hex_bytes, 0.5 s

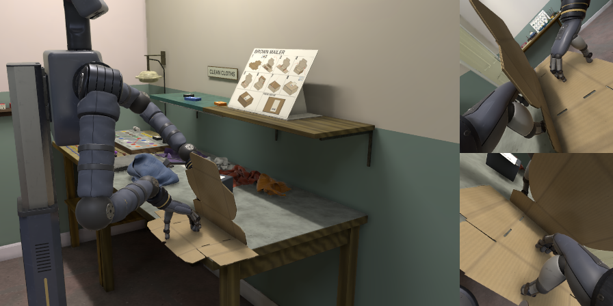R -167 638 1477, 8 100 5, 82 -9 56, 84, tips 15 -4 124, 21 96 125, 3 93 124, -12 97 122, -28 97 106. L -94 589 1630, 18 96 -23, -47 28 84, 47, tips 15 -16 124, 20 -78 125, 4 -78 125, -12 -78 122, -27 -80 109. Base. Camera 651, 0 24 97, 100 0 0

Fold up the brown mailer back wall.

8008008008008008004AE80181280080080080080D81F7F980080080080080080096C7F68525456A090F82980080080080B80180B800800800800800800800800800800800800
